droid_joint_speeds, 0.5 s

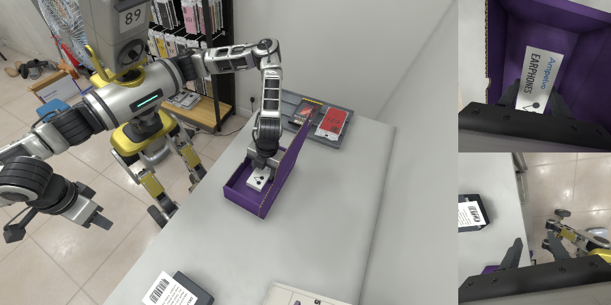R joints 118 75 -92 120 -68 105 -61, 331 -303 201, 0 7 -100, -94 -34 -2, 51. L joints 107 33 -113 90 -76 77 -26, 486 154 65, 0 0 -100, 98 20 0, 55. Torso joints 314. Base. Camera 715 -205 702, -46 42 -78, 71 70 -4

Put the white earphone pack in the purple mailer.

[0.00, 0.00, 0.00, 0.00, 0.00, 0.00, 0.00, 0.54, -0.16, -0.02, -0.06, -0.03, -0.12, -0.15, 0.03, 0.52, 0.000, 0.000, 0.000, 0.000]
